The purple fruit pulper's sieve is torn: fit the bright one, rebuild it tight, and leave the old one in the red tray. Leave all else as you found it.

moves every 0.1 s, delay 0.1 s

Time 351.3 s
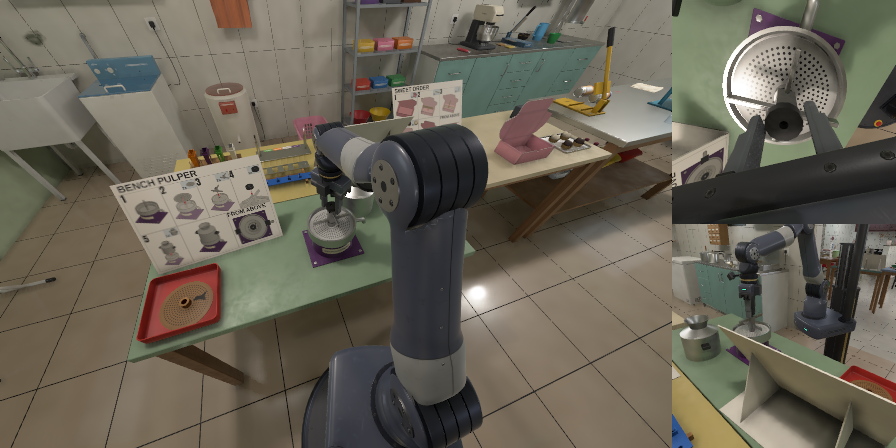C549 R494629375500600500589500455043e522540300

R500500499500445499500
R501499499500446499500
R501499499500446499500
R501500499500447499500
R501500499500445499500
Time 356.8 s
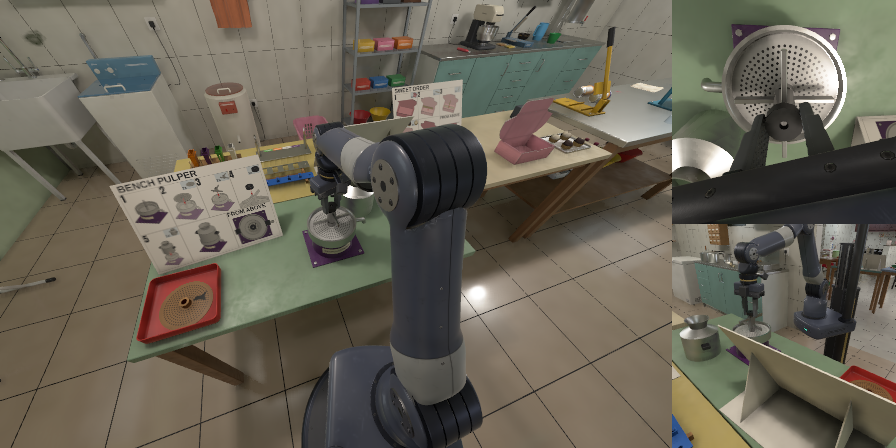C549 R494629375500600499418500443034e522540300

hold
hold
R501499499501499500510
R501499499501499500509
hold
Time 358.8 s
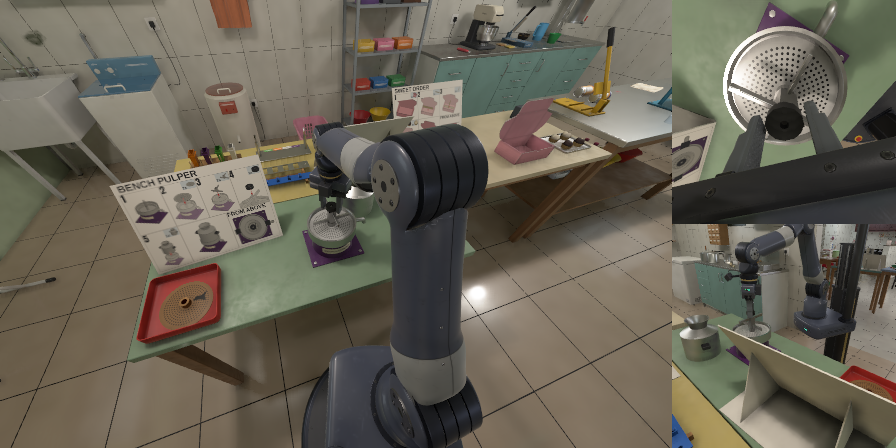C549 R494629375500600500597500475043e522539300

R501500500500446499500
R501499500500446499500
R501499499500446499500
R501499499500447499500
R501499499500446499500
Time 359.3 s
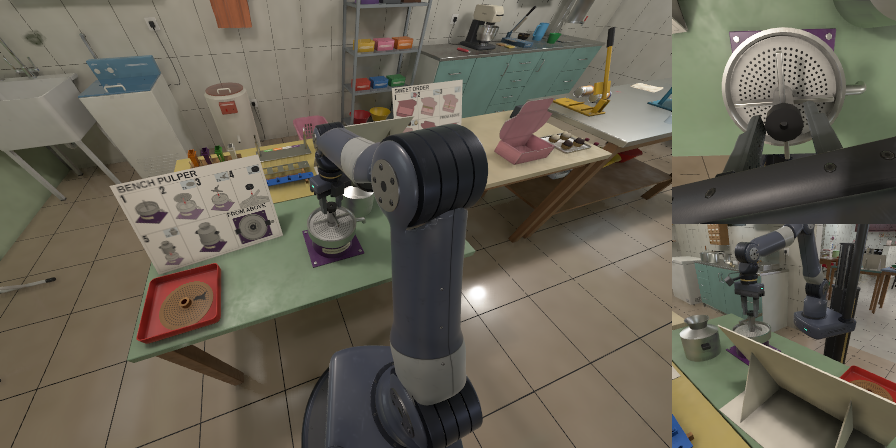C549 R494629376500600500571500570043e522540300

R501499499500446499500
R500500499500446499500
R500500500501445499500
R501499500501445500500
R501499499500446499500
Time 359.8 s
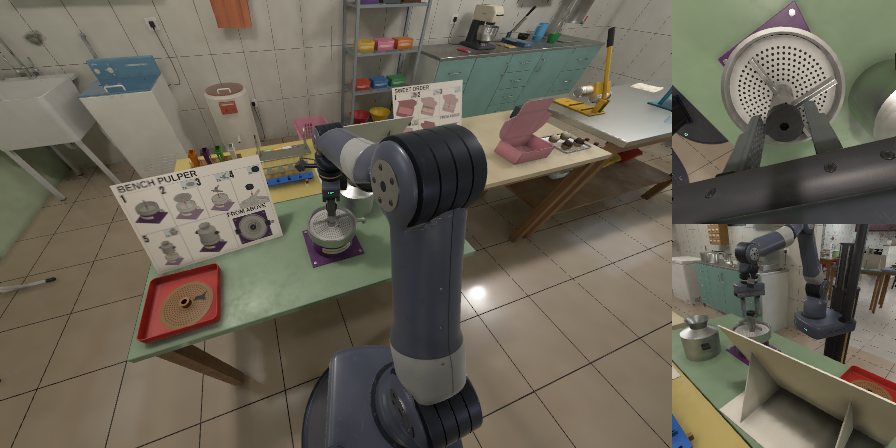C549 R494629376500600500476500597043e522540300

R501499499500447499500
R501499499500446499500
R501499499500446499500
R501499499500445499500
R501500499500450500500
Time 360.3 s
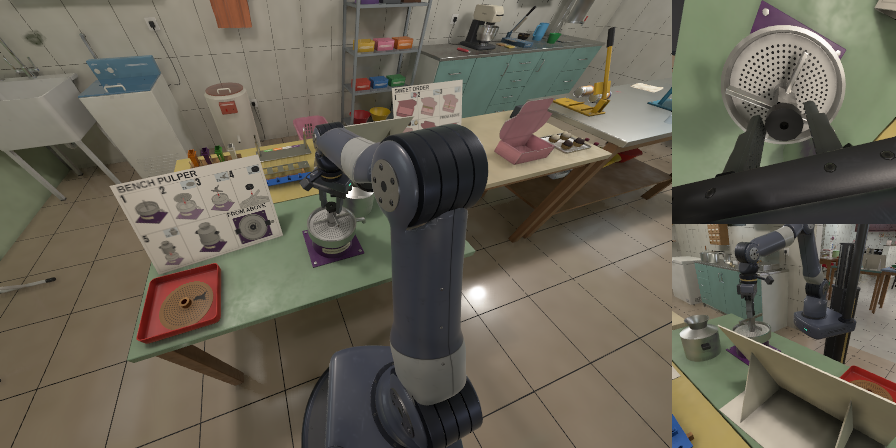C549 R494629376500600500405500530043e522540300

R501499499500469500500
hold
R500499500
R500500500501500500479
R501500499
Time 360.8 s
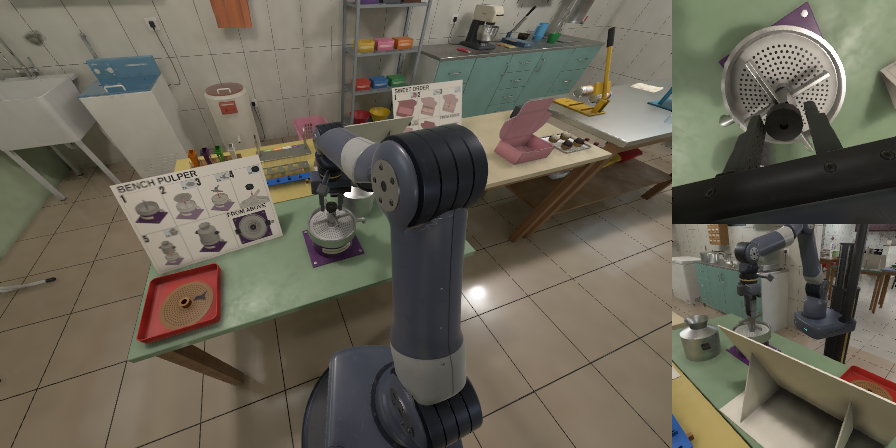C549 R494629376500600500400500492043e522540300

hold
hold
R500499499500504500500
R500499499500523501500
R500499499500543501500
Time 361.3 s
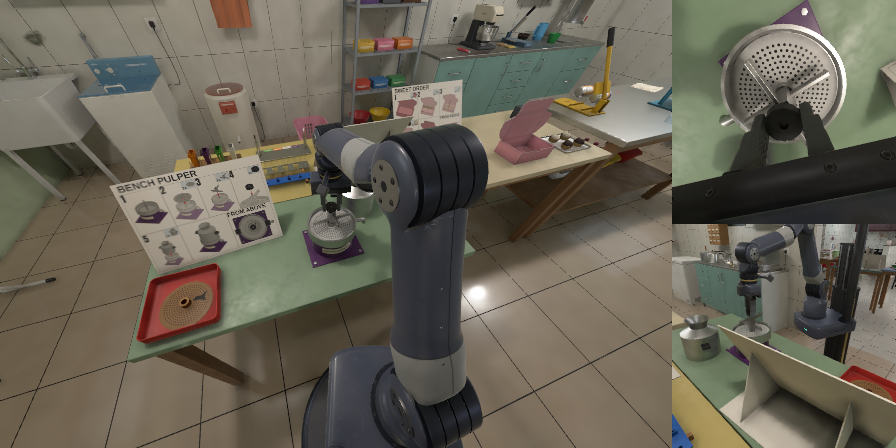C549 R494629376500600500400500499034e522540300

R500499499500553501500
R500499499500555502500
R500499499500553502500
R500499499501554503500
R500499499501555503500
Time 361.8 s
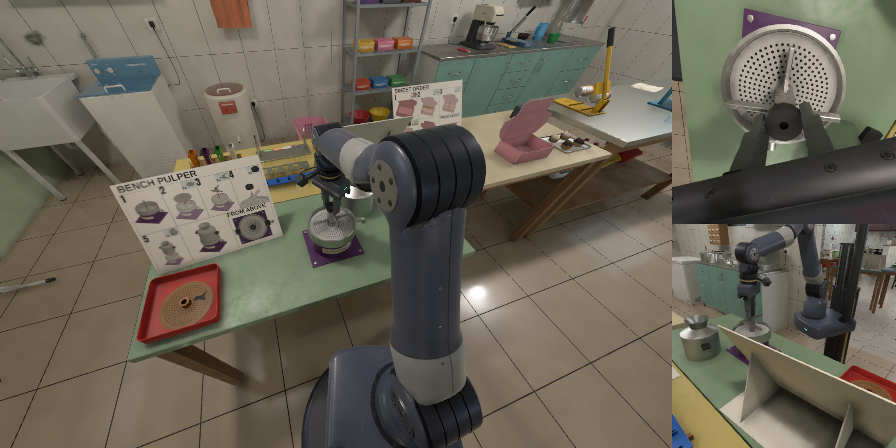C549 R494629376502600499444501583034e522540300

R500499499501555503500
R500499499501554502500
R500499499501554502500
R500499499502554502500
R500499500502554502500
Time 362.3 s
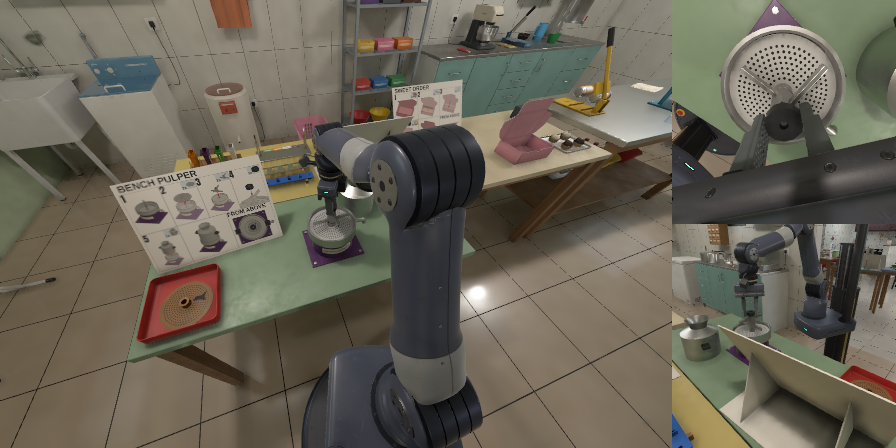C549 R494629375501600499542501591034e522540300

R500499500501554501500
R500499500501555501500
R500499500501554502500
R500499500501553502500
R500499500501554501500
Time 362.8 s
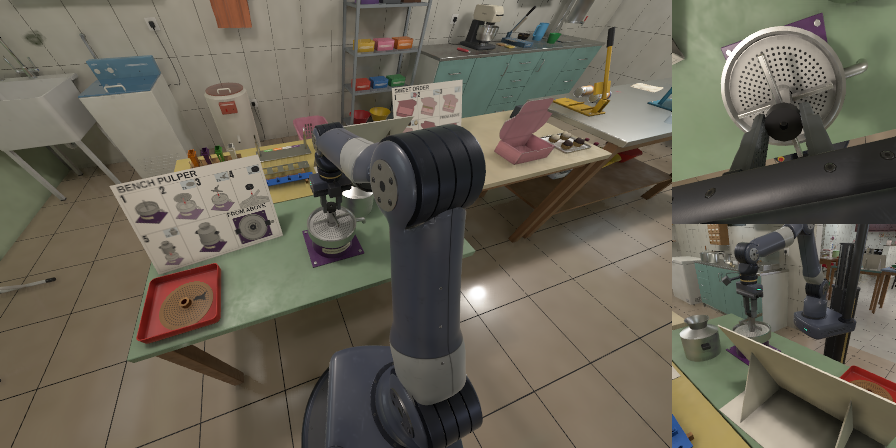C549 R494629375501600499599499511034e522540300

R500499500501555502500
R500499500501554502500
R500499500501554502500
R500499500501554502500
R501499500502554502500
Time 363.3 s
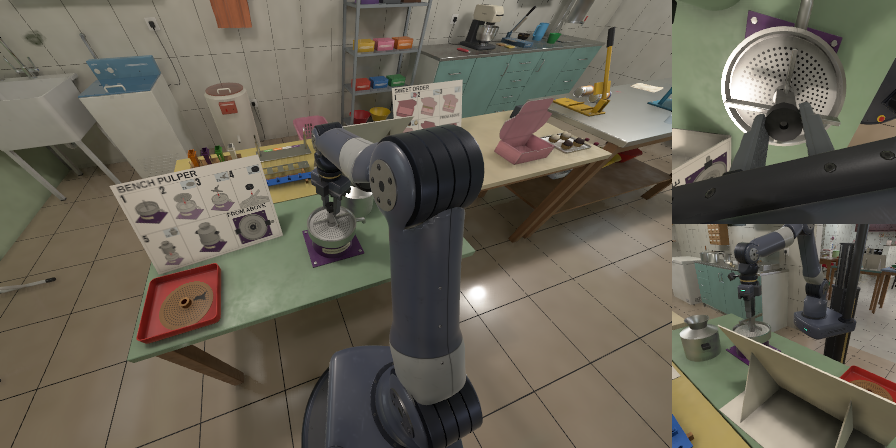C549 R494629375501600498560498420034e522540301

R501499499502554502500
R501499499502554502500
R501499499502554502500
R501499499502555501500
R501499499502554501500
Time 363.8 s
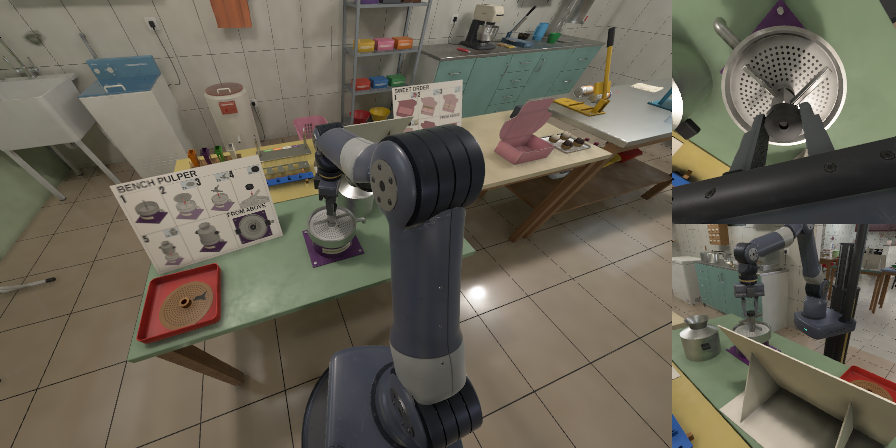C549 R494629375500600499463499407034e522540300

R501499499501551501500
R501499499501532501500
hold
hold
R501499499501500500500
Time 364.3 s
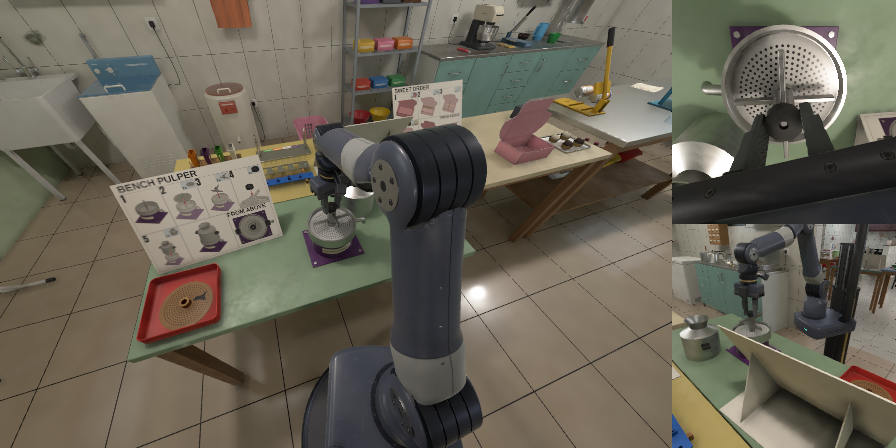C549 R494629376500600499417500444034e522540300

hold
hold
R501499499501500500510
R501499499501500500509
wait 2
R500499499500496500500
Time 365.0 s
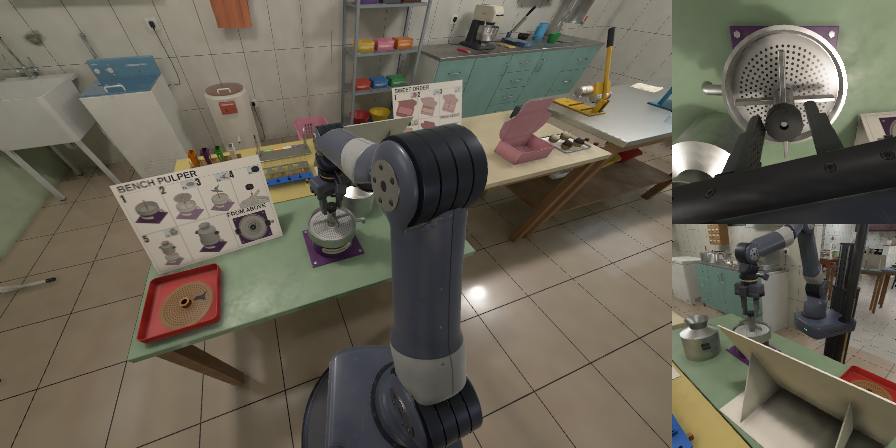C549 R494629376500600500417500444044e522540300

R500499499500477500500
R501499500500457499500
R501499500500447499500
R501500499500447500500
R501500499500446500500
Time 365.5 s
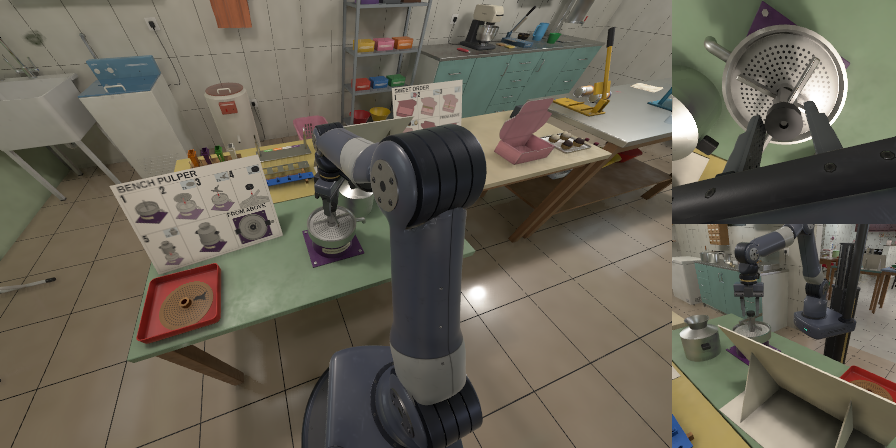C549 R494629376500600499478499402043e522540300

R501499499501446499500
R501499499501446499500
R501499499500445499500
R501499499500447499500
R500499499500447499500
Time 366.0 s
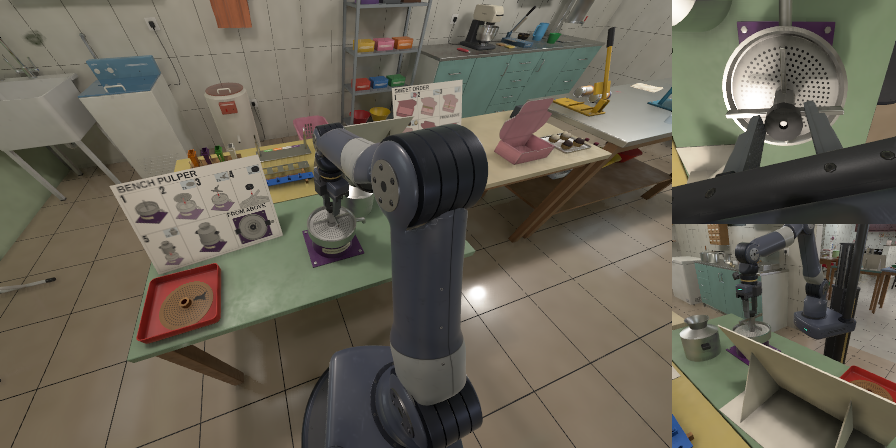C549 R494629376500600500572500431043e522540300

R501499499500446499500
R501500500500446499500
R501500500500445499500
R501499499500445499500
R501499499500446499500
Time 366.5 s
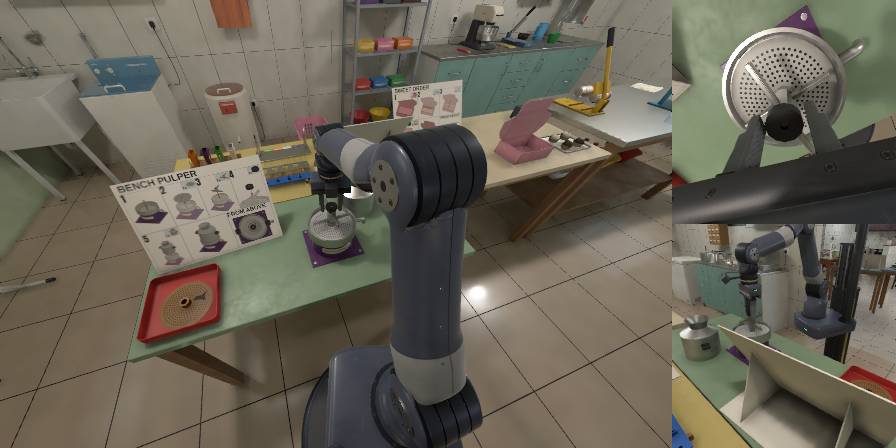C549 R494629376500600500596500526043e522540300

R501499499500446499500
R500499499500445499500
R500499499500446499500
R501499500500447499500
R501500500500446499500
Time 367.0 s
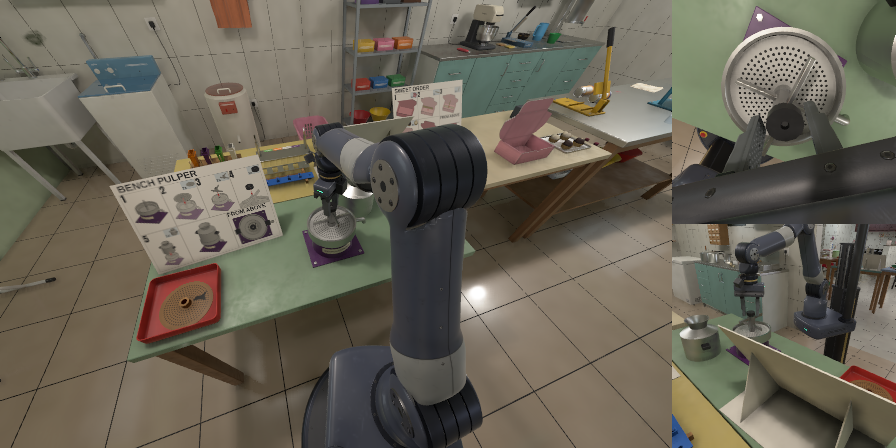C549 R494629376500600500528500596043e522540300

R501500499500446500500
R501499499500445500500
R501499499501445499500
R501499499501445499500
R501499499500447499500
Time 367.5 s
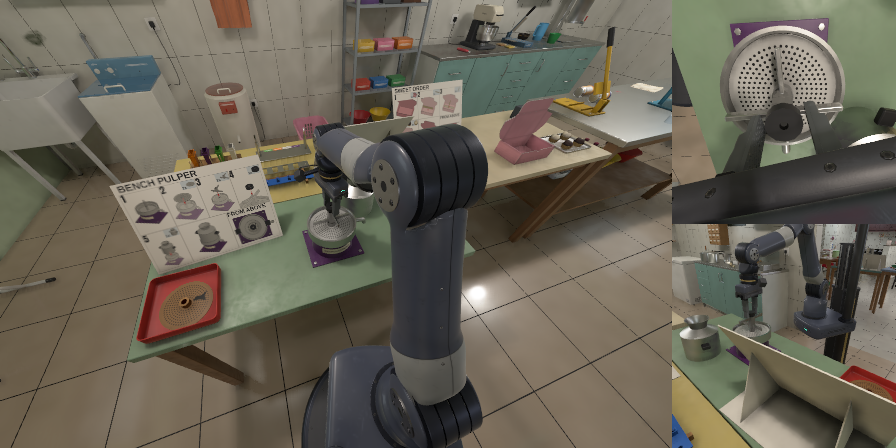C549 R494629375500600500432500573043e522540300

R501499500500446499500
R500500499500446499500
R500499499500449499500
R501499499500468500500
R501499500500489500500
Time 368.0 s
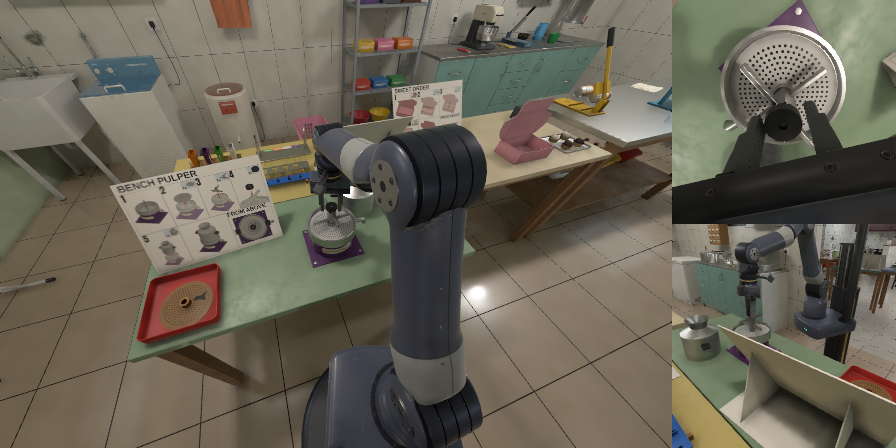C549 R494629376500600500400500494043e522540300

hold
R501500499501500500479
hold
hold
hold
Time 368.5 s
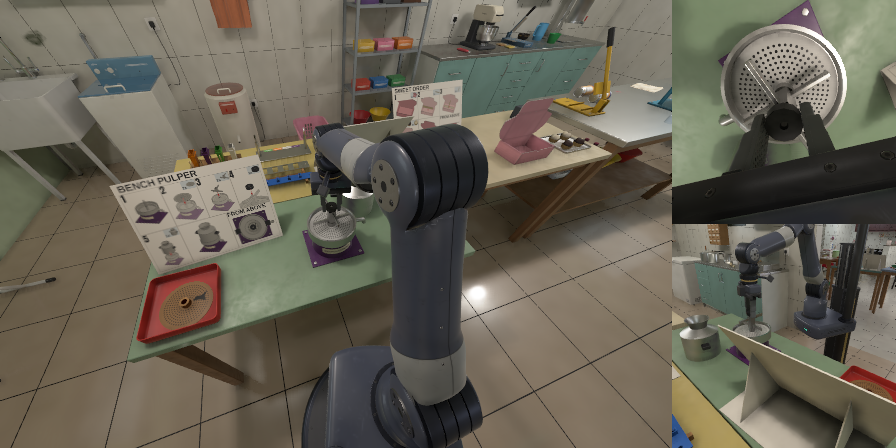C549 R494629376500600500400500492034e522540300

R500499499500504501500
R500499499500523501500
R500499499500544501500
R500499499500553502500
R500499499500554502500
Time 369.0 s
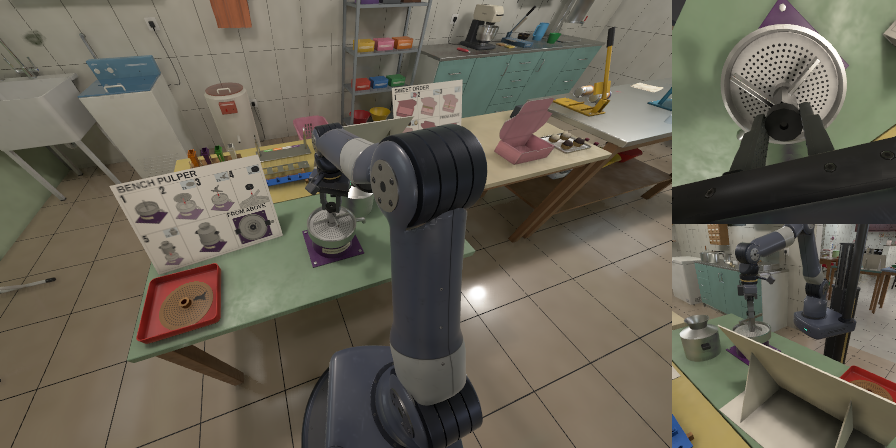C549 R494629376501600500411501545034e522540300

R500499499500554503500
R500499499501554503500
R500499499501554503500
R500499499501555502500
R500499499502554502500
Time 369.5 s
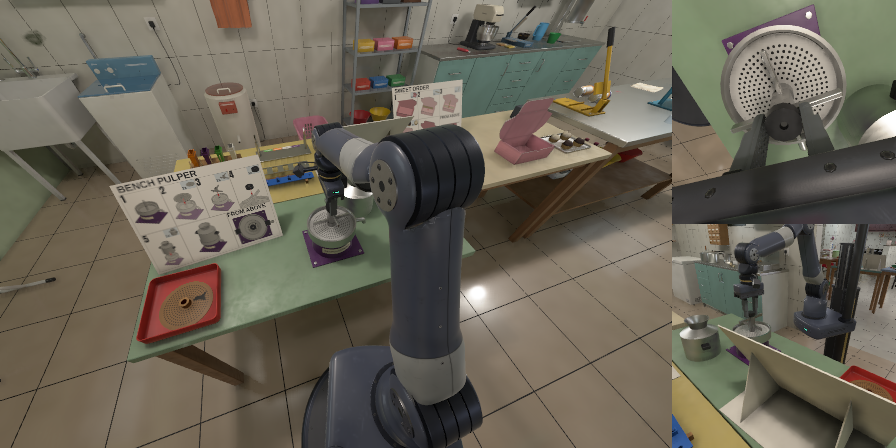C549 R494629375501600499492501600034e522540300

R500499499502554502500
R500499499502555502500
R500499499502555502500
R500499499501554501500
R500499499501555501500
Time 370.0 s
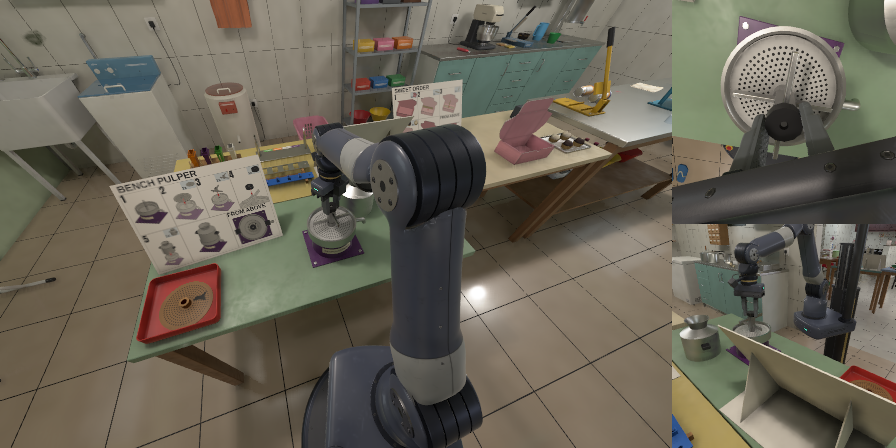C549 R494629375501600499581500558034e522540300

R500499499501555501500
R500499499501553501500
R500499499501554502500
R500499499501554502500
R500499499501555502500
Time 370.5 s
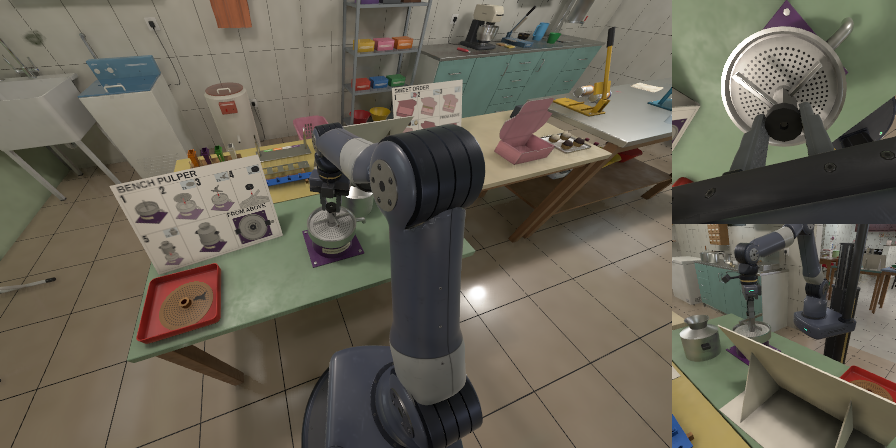C549 R494629375501600499592499460034e522540300

R500499499501554502500
R500499499501554502500
R500499499502554502500
R500499499502555502500
R500499499502553502500
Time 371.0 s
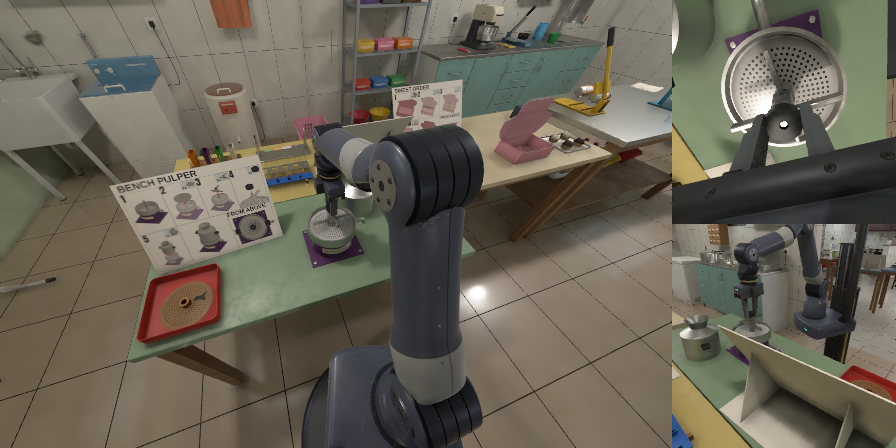C549 R494630375501600498513498401034e522540301

R500499499502554502500
R500499499502554502500
R500499499502555501500
R500499499501552501500
R500499499501532501500
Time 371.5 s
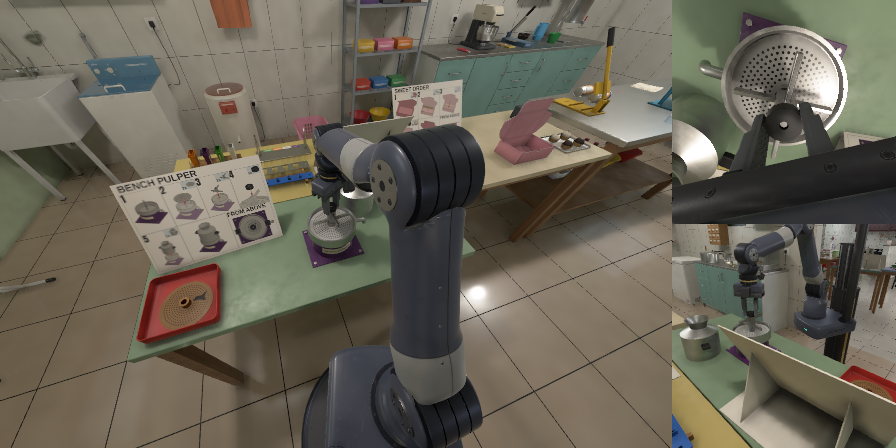C549 R494630375500600499423499436034e522540301

hold
hold
hold
R500499499501500500510
R500499499501500500509
hold
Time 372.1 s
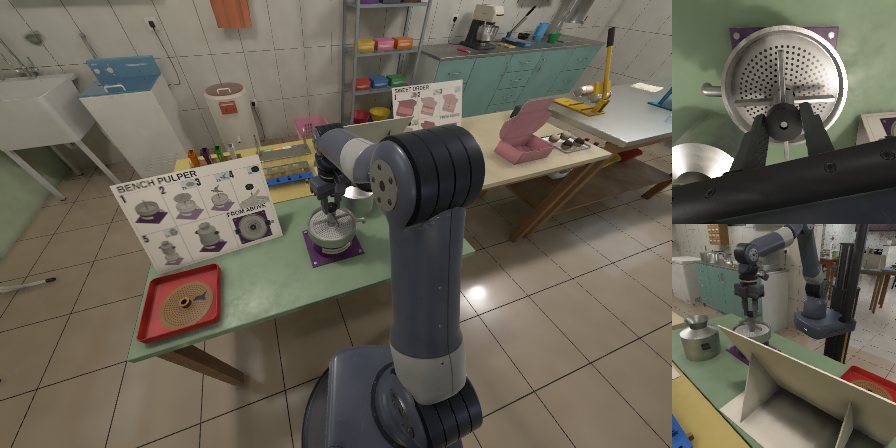C549 R494630375501600499417500444042e522540300

hold
R501499500501487500500
R501499500501466500500
R501499499500451500500
R502499499500446499500
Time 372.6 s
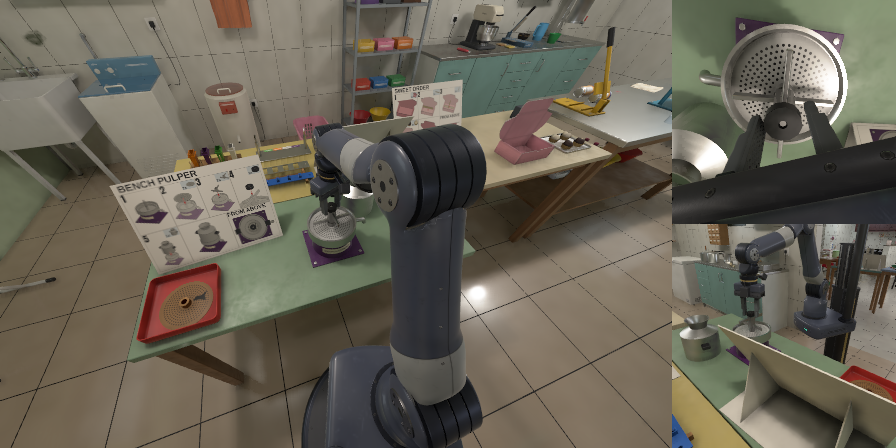C549 R494629376500600500440500420043e522540300

R501499499500446499500
R501500499500446499500
R501500499500446499500
R501499499500446499500
R501499499500445500500
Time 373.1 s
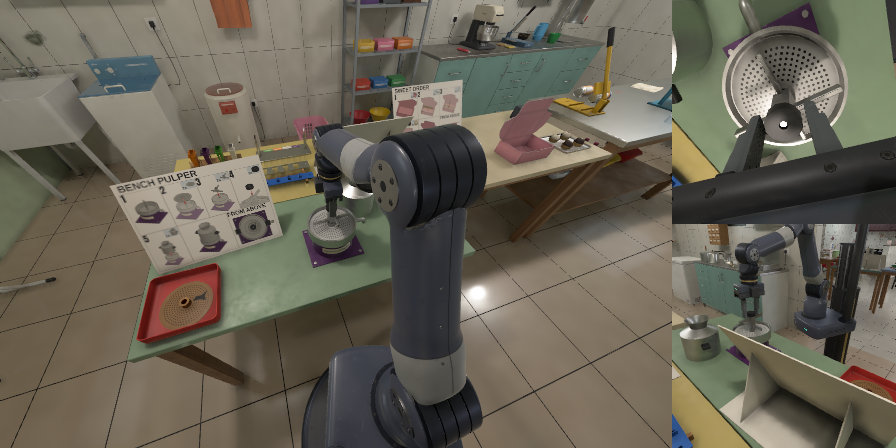C549 R494630375501600500537500407043e522540300

R501499500500445500500
R501499500500446499500
R500499499500446499500
R500500499500446499500
R501500499500447499500
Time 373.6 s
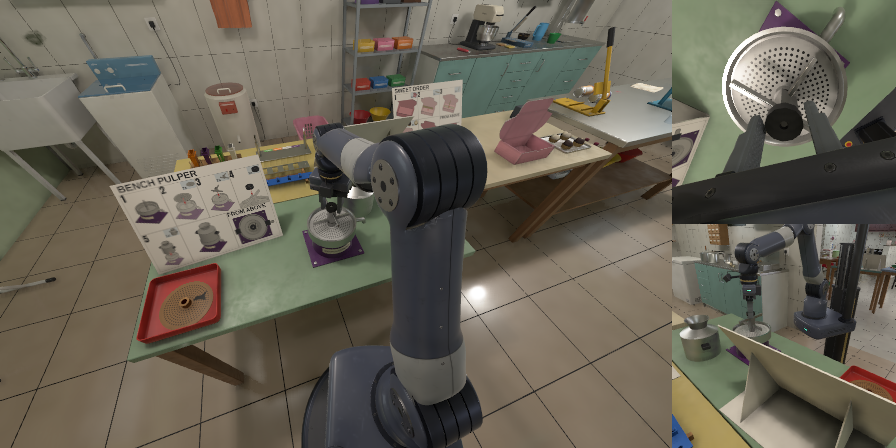C549 R494629376500600500599500485043e522540300

R501499499500446499500
R501499499500446499500
R501499500501446499500
R501499500500446499500
R501499499500445499500
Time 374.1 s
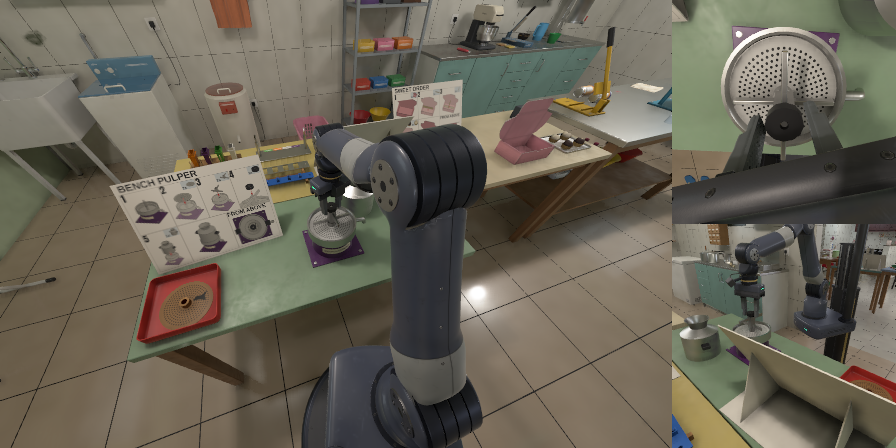C549 R494629376500600500564500577043e522540300

R501500499500446500500
R501499499500447499500
R501499499500446499500
R500499499500446499500
R501500499501446499500
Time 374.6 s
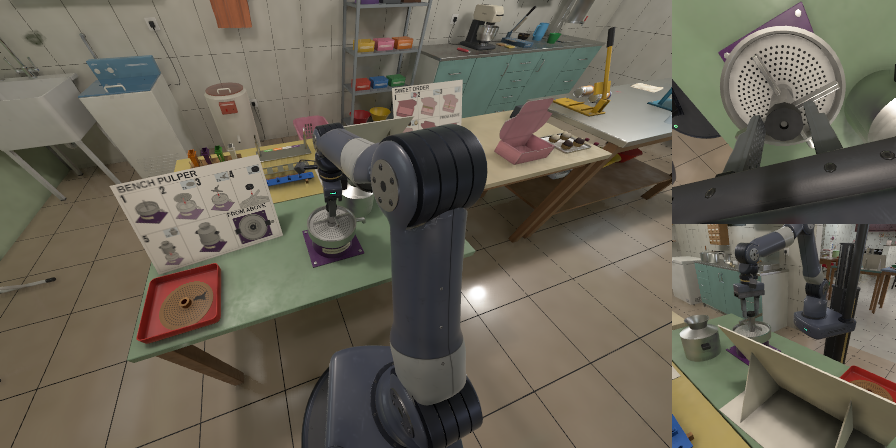C549 R494629376500600500468500595043e522540300

R501500499501445499500
R501499499500446499500
R500499500500447499500
R500499500500446499500
R501499499500458500500
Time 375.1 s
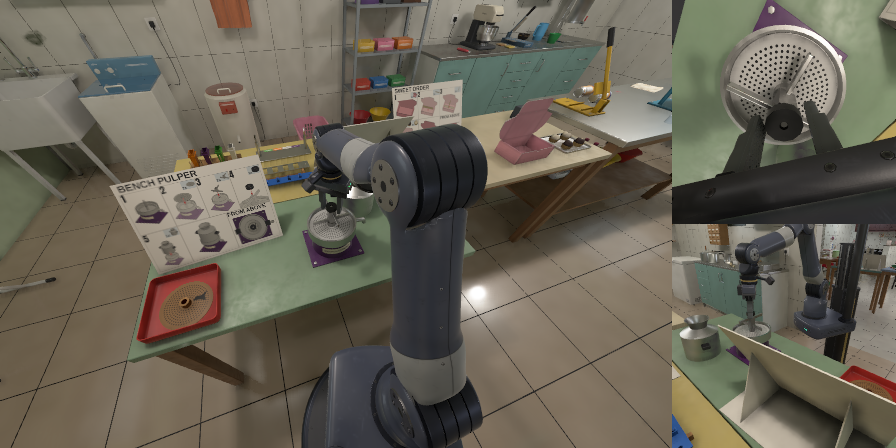C549 R494630376500600500402500521043e522540300

R501499499500480500500
R501499499500495500500
hold
R501500499500500500479
hold
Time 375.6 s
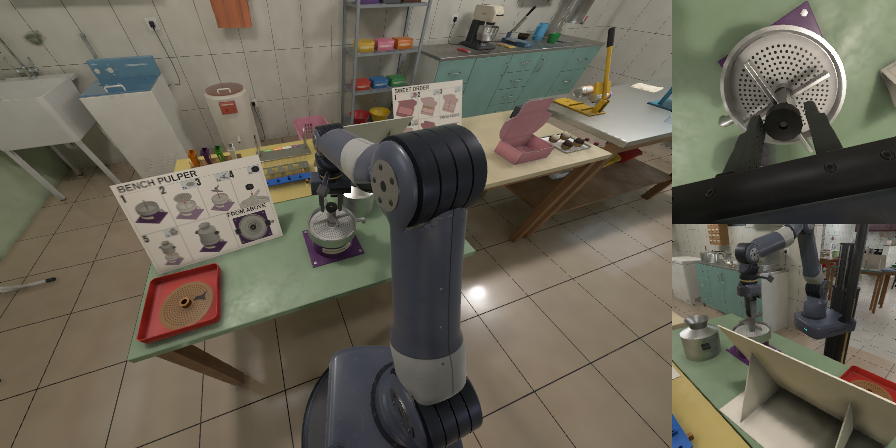C549 R494629376500600500400500493043e522540300

hold
hold
hold
hold
R500499499500512501500
R500499499500532501500
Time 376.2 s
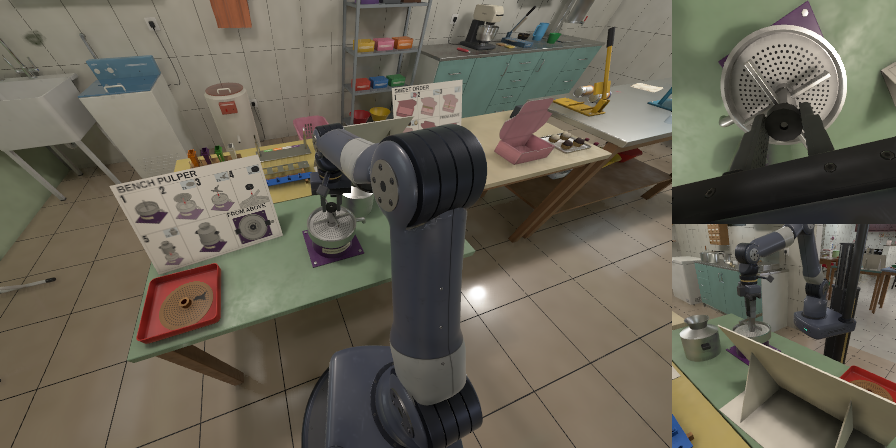C549 R494630375500600500400500495034e522540300

R500499499500545501500
R500499500500549502500
R500499500501550502500
R500499500501551502500
R500499499501550502500
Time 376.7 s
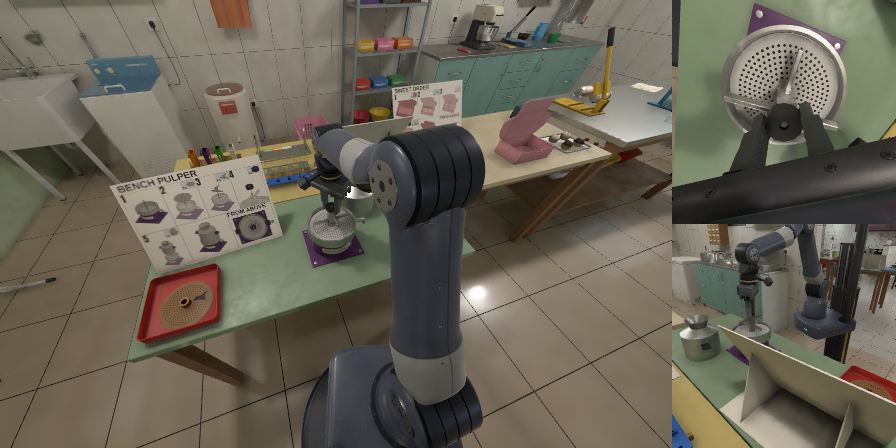C549 R494630376501600499431502572034e522540301

R500499499501551502500
R500499499502550503500
R500499500502551502500
R501499499502550502500
R501499499502550502500
